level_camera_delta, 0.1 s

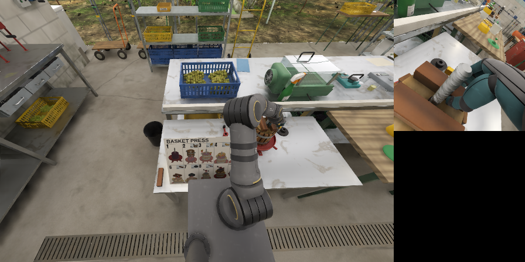R 449 611 476, 0 97 23, 100 0 3, 23, tips 12 21 104, 18 57 105, 3 57 106. Base. Camera 807, 0 82 58, 100 0 0

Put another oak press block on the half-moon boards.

R500500500500500500501t500499500i500501500m500501500 B500500500
